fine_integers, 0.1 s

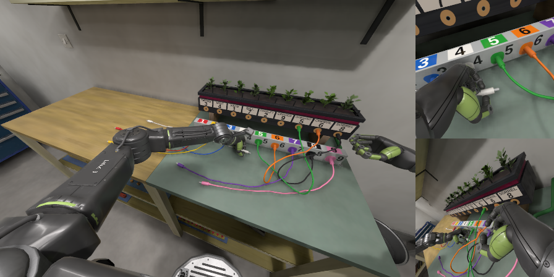R 517 -399 168, -3 98 -21, 100 3 -1, 9, tips 17 30 106, 18 65 108, 6 43 74, -9 40 66, -21 39 59. L 582 -70 -4, -11 -44 -89, -98 17 4, 7, tips 17 -31 106, 18 -61 107, 6 -43 74, -10 -40 66, -22 -39 60. Base. Camera 102 14 505, 72 15 -68, 20 -98 0
51698,-39923,16799,-13396,-13690,-10771,875,1721,3016,10616,1754,6456,10758,645,4325,7427,-945,4028,6597,-2145,3885,5948,58166,-7049,-402,17728,-20796,3769,661,1729,-3067,10623,1810,-6128,10655,640,-4328,7421,-980,-4040,6598,-2153,-3899,5960,0,0,0

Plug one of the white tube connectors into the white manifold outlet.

51811,-39954,16740,-13394,-13682,-10766,882,1689,2995,10608,1732,6427,10752,640,4349,7379,-952,4046,6537,-2165,3940,5934,58236,-7040,-746,17728,-20691,3513,62,1729,-3546,10619,1809,-5837,10752,636,-4341,7445,-984,-4055,6603,-2116,-3918,5897,23,-10,-4
